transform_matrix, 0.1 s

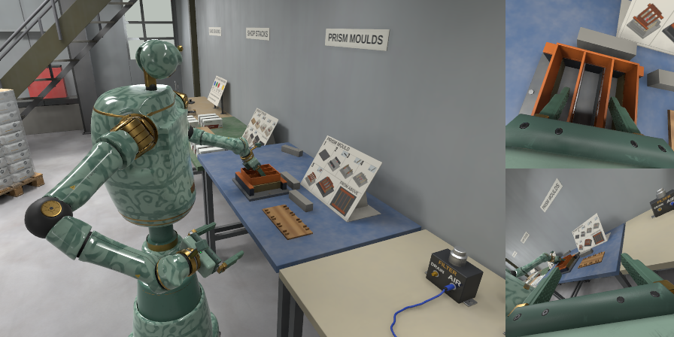R 313 -350 240, 60 80 -6, 72 -58 -39, 110. L 396 493 80, 52 24 -82, 43 -91 0, 72. Base. Camera 432 -1158 807, -4 92 -39, 100 5 0
right matrix: 0.347 0.719 0.602 0.313 -0.187 -0.575 0.796 -0.350 0.919 -0.389 -0.065 0.240; gripper: 0.110
left matrix: 0.744 0.425 0.515 0.396 0.350 -0.905 0.242 0.493 0.569 0.000 -0.822 0.080; gripper: 0.072
base: 0.000 0.000 0.000

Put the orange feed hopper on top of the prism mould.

left matrix: 0.743 0.427 0.515 0.395 0.352 -0.904 0.242 0.493 0.569 0.002 -0.822 0.085
